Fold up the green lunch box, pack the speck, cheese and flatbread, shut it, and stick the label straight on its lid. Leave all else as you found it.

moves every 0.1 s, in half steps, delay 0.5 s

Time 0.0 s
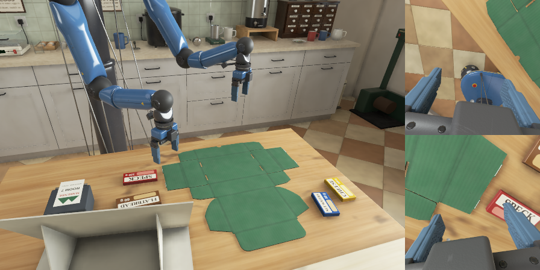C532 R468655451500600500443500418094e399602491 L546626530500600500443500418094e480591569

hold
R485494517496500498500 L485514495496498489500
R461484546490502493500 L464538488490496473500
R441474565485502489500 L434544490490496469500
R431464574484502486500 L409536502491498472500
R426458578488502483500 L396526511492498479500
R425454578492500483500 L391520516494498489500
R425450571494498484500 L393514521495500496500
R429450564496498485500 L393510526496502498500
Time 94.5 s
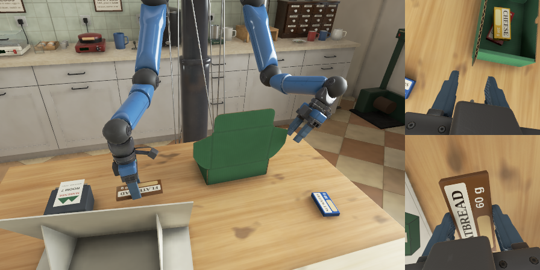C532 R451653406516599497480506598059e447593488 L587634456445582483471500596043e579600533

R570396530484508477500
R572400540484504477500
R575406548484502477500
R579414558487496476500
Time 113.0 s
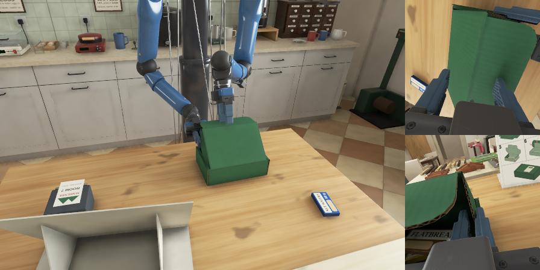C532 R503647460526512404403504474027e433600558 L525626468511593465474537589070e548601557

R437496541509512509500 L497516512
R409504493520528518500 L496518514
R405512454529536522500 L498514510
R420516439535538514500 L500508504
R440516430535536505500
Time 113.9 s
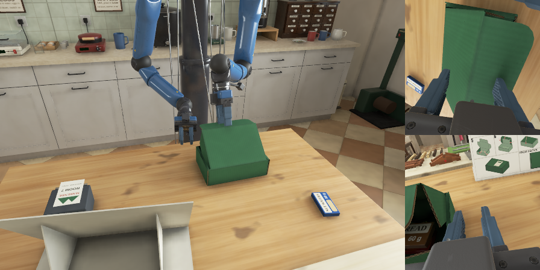C532 R482648460503531405400494495028e430597566 L524630471511593464474537589070e550602561

R546514415537482495500
R568512419538466498500
R583510430536454499500
R589508446532448502500
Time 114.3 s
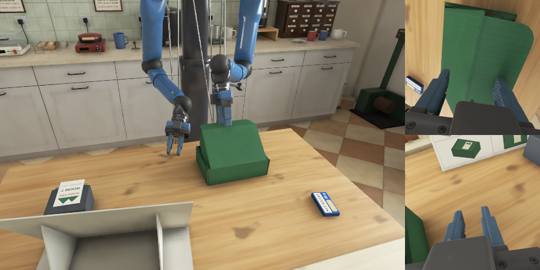C532 R474652444488556418401495511028e444601558 L524630471511593465473537589070e550602561

R587504463529446504500
R585502478525444503500
R582504489523444502500
R578504498522442501500
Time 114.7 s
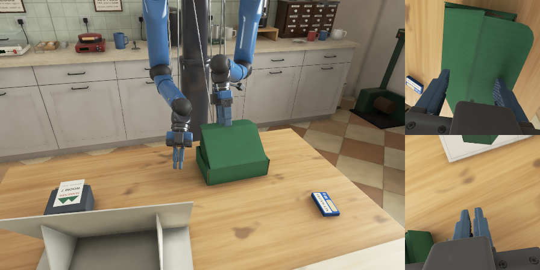C532 R485655426503577436400498492000e455602534 L524630471511593465473537589070e550602561

R573502509522442499500
R569502518521442498500
R563500527520442496500
R555500534519442493500
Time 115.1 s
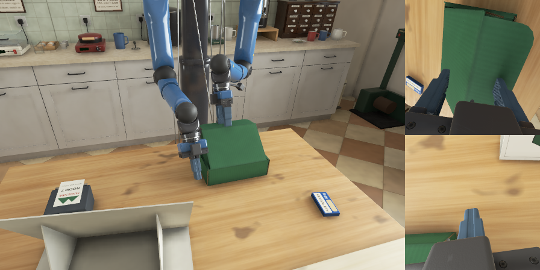C532 R504656418523588459412502453000e463597514 L524630471511593465473537589070e550602561

R548500540517444492500
R529510542511458494500
R504530544505480498500
R492534536
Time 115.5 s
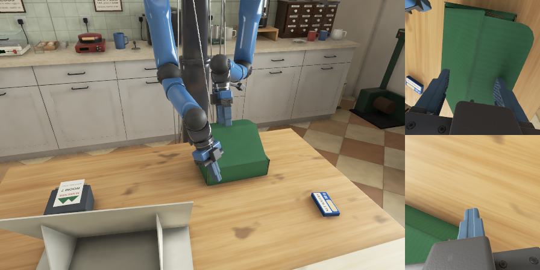C532 R520657420536592488441513420000e470588499 L524630471511593465473537589070e550602561

R494516517
hold
hold
hold
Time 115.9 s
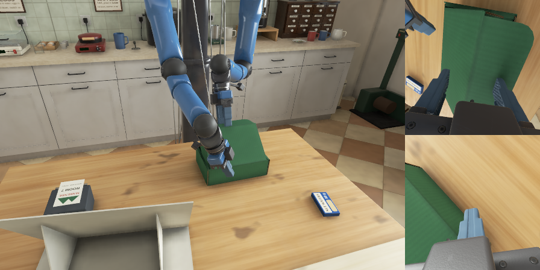C532 R529659429541591512473524407000e474584493 L524630471511593465473537589070e550602561

hold
L501514498
L503528495
L504532491
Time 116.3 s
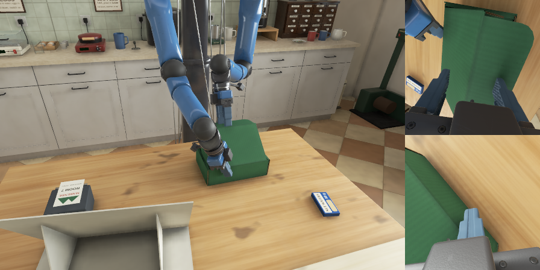C532 R528662432541591512474524407000e473585495 L524630471511593465474537589070e550602561

L505530485
L507528481
R500502500 L507524479
L507520479
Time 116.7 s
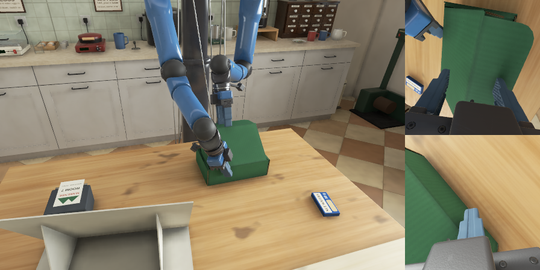C532 R528662432540591512474524407000e473585495 L524632471511593465474537589070e550602561

L506520483
L502526490
L500532500
L498532504
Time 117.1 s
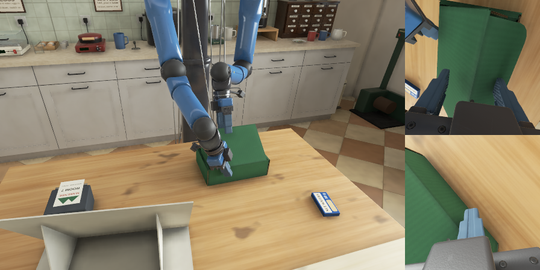C532 R528662432541591512474524407000e473585495 L525638468511593465474536589071e550601560

L498530504
L498526504
L499522506498500499505
L494514522502500501500
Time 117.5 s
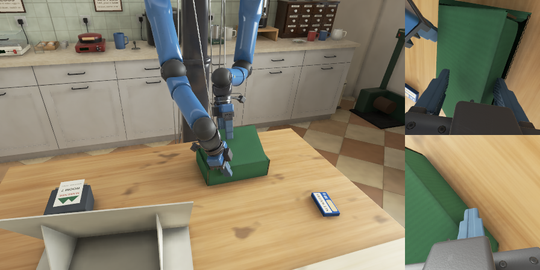C532 R528662432540591512474524407000e473585495 L526643466511593465474536589071e550601560

L490510537507500503509
L490512537510500502500
L490518531510500502500
L494524523510500502500
